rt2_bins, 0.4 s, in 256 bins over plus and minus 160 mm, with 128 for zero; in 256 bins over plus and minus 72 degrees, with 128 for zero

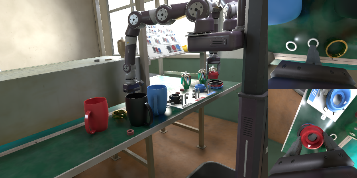R 296 -399 881, -1 1 -100, 75 66 0, 71. L 444 323 813, 0 0 -100, 9 100 0, 0. Base. Camera -446 1026 1197, 75 -61 -25, -65 -76 -9

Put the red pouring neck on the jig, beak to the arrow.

0 131 175 133 128 128 157 72 128 128 128 128 128 128 255 128 128 128
